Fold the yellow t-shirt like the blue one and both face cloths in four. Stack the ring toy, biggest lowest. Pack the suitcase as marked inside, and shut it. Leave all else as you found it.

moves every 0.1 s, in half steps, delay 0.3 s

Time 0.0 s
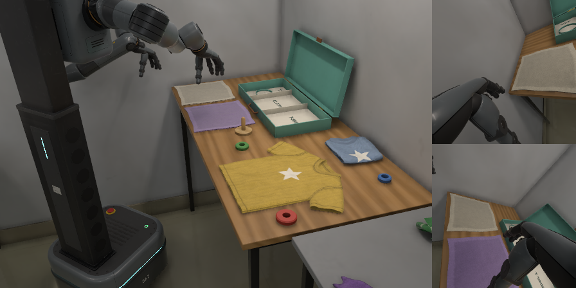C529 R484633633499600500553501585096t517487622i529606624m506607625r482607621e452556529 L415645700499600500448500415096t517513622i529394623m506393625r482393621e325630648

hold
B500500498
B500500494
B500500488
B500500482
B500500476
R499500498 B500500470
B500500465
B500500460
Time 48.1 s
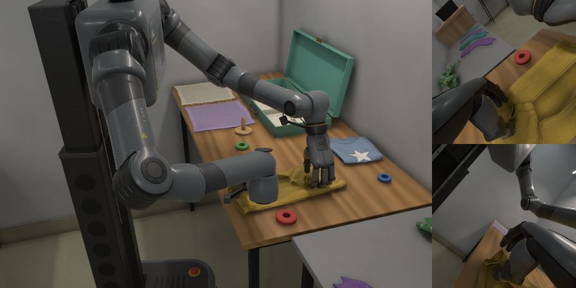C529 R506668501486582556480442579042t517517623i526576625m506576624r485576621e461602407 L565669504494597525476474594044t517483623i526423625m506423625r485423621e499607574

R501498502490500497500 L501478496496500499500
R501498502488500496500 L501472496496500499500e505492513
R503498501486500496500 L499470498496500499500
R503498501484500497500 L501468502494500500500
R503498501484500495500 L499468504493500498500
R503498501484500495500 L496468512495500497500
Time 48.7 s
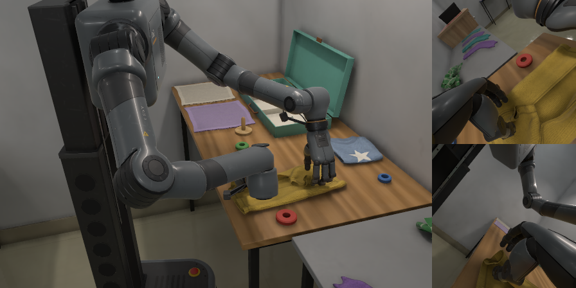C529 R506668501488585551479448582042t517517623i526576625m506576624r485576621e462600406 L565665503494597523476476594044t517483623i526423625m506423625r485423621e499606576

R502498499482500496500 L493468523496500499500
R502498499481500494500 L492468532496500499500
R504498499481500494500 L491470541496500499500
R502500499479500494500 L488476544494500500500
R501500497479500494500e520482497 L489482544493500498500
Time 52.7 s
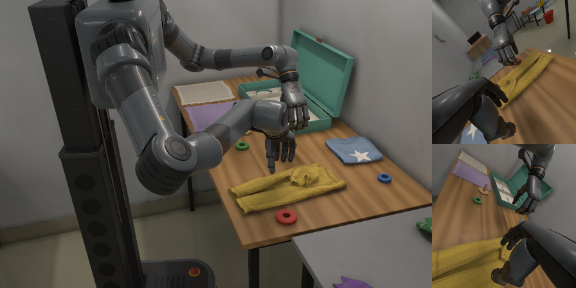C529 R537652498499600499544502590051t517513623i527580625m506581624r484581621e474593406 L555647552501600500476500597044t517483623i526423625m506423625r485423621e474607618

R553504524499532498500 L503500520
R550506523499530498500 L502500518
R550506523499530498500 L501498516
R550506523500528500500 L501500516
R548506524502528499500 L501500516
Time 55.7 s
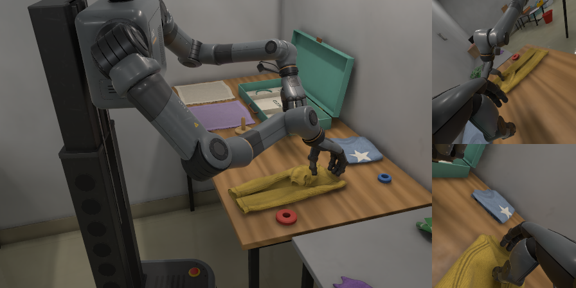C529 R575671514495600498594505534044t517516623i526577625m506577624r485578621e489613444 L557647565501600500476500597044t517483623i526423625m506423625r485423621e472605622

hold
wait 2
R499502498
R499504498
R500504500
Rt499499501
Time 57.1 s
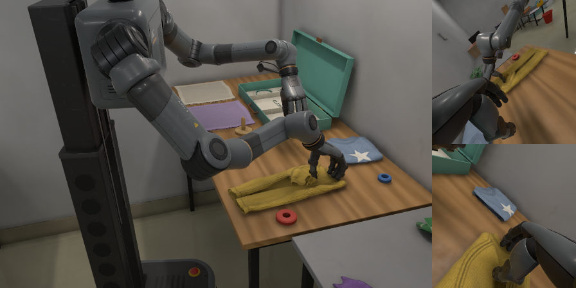C529 R575674514495600498594505534043t516517624i526576625m506576624r485577621e489613445 L557647565501600500476500597044t517483623i526423625m506423625r485423621e472605622

R497504497t500505500i499494500m500495500r500495500
R495504497t500506499i499494500m500495500r500495500
R495504497t500506499i499494500m500495500r500495500
R495504497t500506500i499494500m500495500r500495500 L500500500
Ri499494500m500495500r500495500
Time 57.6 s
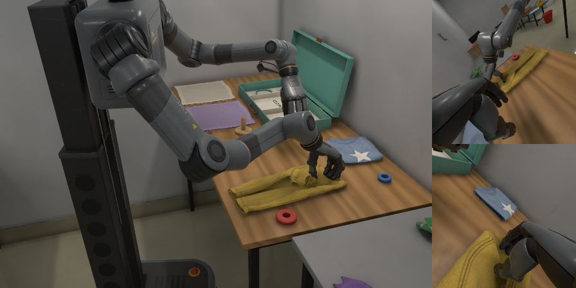C529 R573674514495600498594505534028t516523624i525568625m506568624r486568621e488614444 L557647565501600500476500597044t517483623i526423625m506423625r485423621e472605622

R497504497t500505500i499494500m500495500r500495500
R495504497t500507499i499493499m500495500r500495500
R495504497t500507499i499493499m500495500r500495500
R497504497t500507500i499494500m500495500r500495500
R497504497i500495500m500495500r500494500
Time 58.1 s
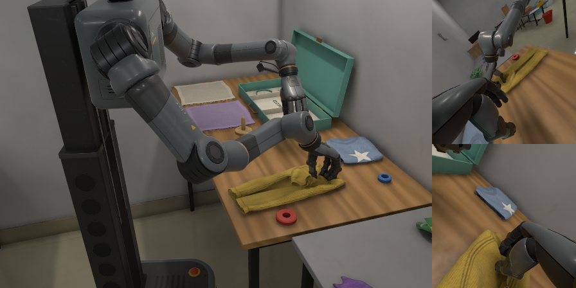C529 R572674513495600498594505534014t516529624i525559625m506560625r486561621e487614443 L556647565501600500476500597044t517483623i526423625m506423625r485423621e472605622

R497504497t501506500i500495499m500495500r501494500
Rt501508499m500494499r501494500
Rt501504499i500497499m500496499r500495500
Rt502518494i499489496m500495497
Rt504532486i498480491m500491495
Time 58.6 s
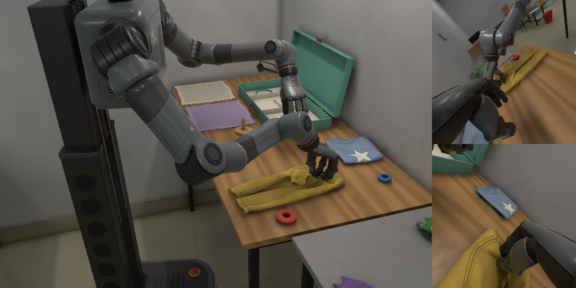C529 R571674513495600498594505534001t516534625i524552625m506553625r487552621e486614442 L556647565501600500476500597044t517483623i526423625m506423625r485423621e472605622

Rt506542478i498474487m500488493
hold
hold
R499500498
R499494496501500497500
R499488496503500495500
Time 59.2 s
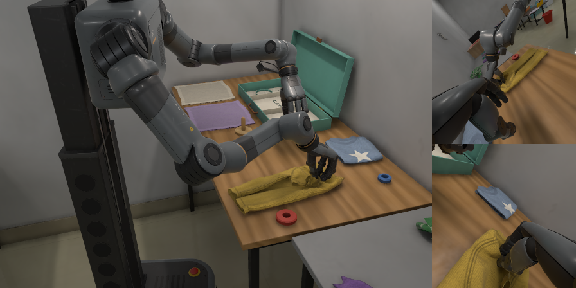C529 R571674513495600498594505534000t516536624i524551625m506552625r487548621e486614442 L556647565501600500476500597044t517483623i526423625m506423625r485423621e472605622

R497482499503500495500
R496480499502500493500
R495478497502500493500
R493478498503500495500e494498483
R493480498503500495500e494498483
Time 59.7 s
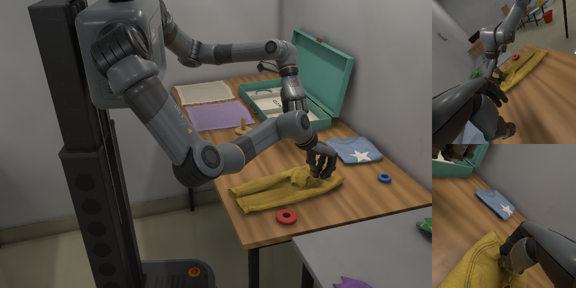C529 R570671512499600499594502534000t514538624i524550625m506553625r487548621e485615440 L557647565501600500476500597044t517483623i526423625m506423625r485423621e472605622

R492482496502500493500
R492484496
R492486496501500496500
R493488498501500496500
R496494499501500497500
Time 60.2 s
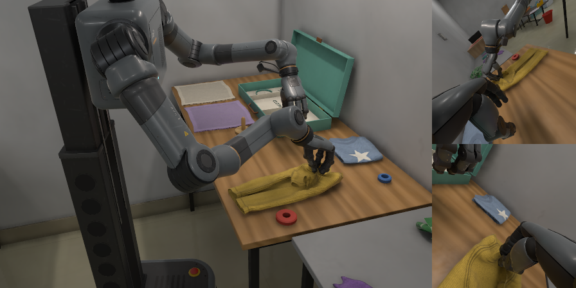C529 R568666512505600501594495533000t514538624i524550625m506553625r487548621e482615437 L557647565501600500476500597044t517483623i526423625m506423625r485423621e472605622

hold
hold
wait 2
R503506501499500503500
R505512503499500504500
R508516504497500505500
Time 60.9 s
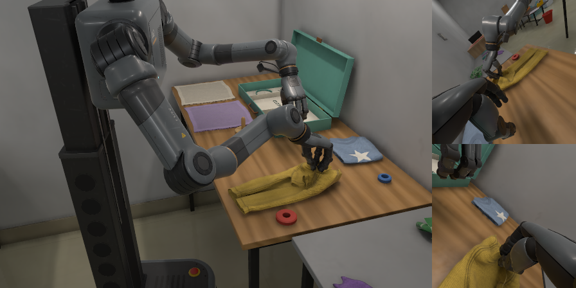C529 R567664511507600502594493533000t514538624i524550625m506553625r487548621e481615435 L557647565501600500476500597044t517483623i526423625m506423625r485423621e472605622

R508518506497500505500
R510520505498500507500
R510520503498500507500
R508518504498500507500
R506514504498500507500
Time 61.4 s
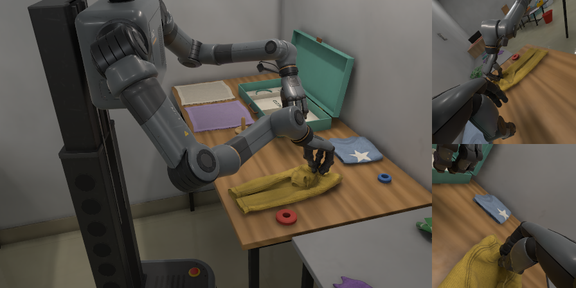C529 R569667512503600501594497534000t514538624i524550625m506553625r487548621e483615437 L557647565501600500476500597044t517483623i526423625m506423625r485423621e472605622

R506512504498500507500
R503510503497500505500
hold
R500502500
R500500500
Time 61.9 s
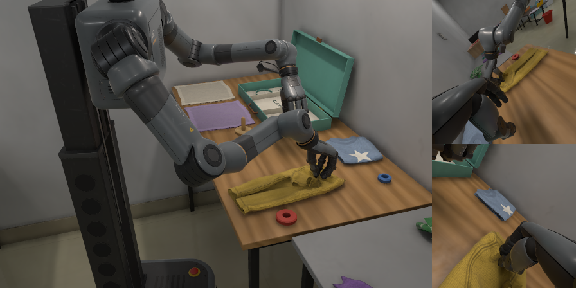C529 R571672513496600499594504534000t514538624i524550625m506553625r487548621e486614441 L557647565501600500476500597044t517483623i526423625m506423625r485423621e472605622

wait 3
R503500501t508538480i498477488
R504500501499500503500t506525488i499489494m500496496r499507501
R507500502t504499498i501510500m500512499r498521502
R507500502499500503500t503479500i502525500m500521500r497529501
R505498503499500503500t503474501i502524500m500518500r498518499
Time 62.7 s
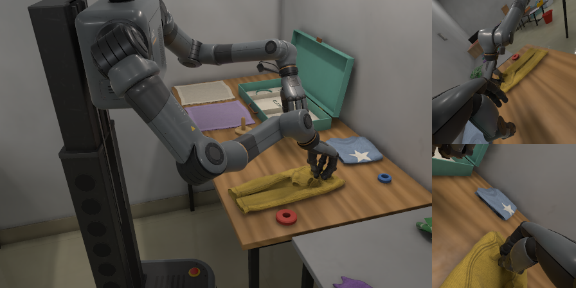C529 R571673513495600498594505534000t514538624i524550625m506553625r487548621e487614442 L557647565501600500476500597044t517483623i526423625m506423625r485423621e472605622

R505498503499500503500i502519499m500515500
R505500503499500503500t500492500i501508500m500507500r500504498
R505500503499502504500i500502500
R505500503
R507498502499500503500
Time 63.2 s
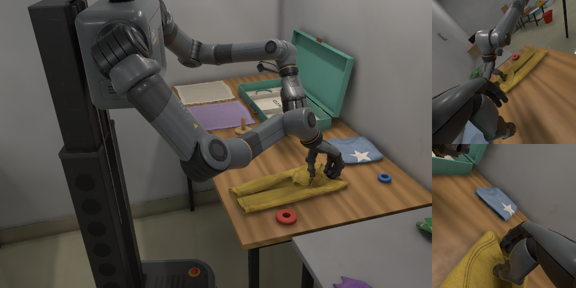C529 R573673514493600497594508534041t517517623i526575625m506574625r485574622e489613444 L557647565501600500476500597044t517483623i526423625m506423625r485423621e472605622

R507498502
R507500502499500503500
R505500503
R505498503499500503500
R505500503
